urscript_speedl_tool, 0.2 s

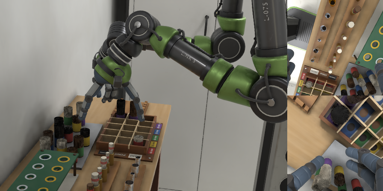R -112 559 1447, -4 100 -3, 59 0 -81, 34, tips 0 -26 146, 12 25 146, -12 25 147. L -57 453 1043, 0 100 0, -99 0 -13, 126, tips 0 75 145, 12 -74 147, -12 -74 147. Base. Camera 675, 2 36 93, 100 -5 0

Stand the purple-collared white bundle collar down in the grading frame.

speedl(in_tool([-0.164, -0.073, 0.003, 0.02, 0.14, 0.00]), a=5) # right
rq_move(186) # right
set_thumb([0.000, 0.000, 0.000]) # right
set_index([0.000, 0.000, 0.000]) # right
set_middle([0.000, 0.000, 0.000]) # right
speedl(in_tool([0.000, 0.000, 0.000, 0.00, 0.00, 0.00]), a=5) # left
rq_move(0) # left
set_thumb([0.000, 0.000, 0.000]) # left
set_index([0.000, 0.000, 0.000]) # left
set_middle([0.000, 0.000, 0.000]) # left
set_base([0.000, 0.000, 0.00])
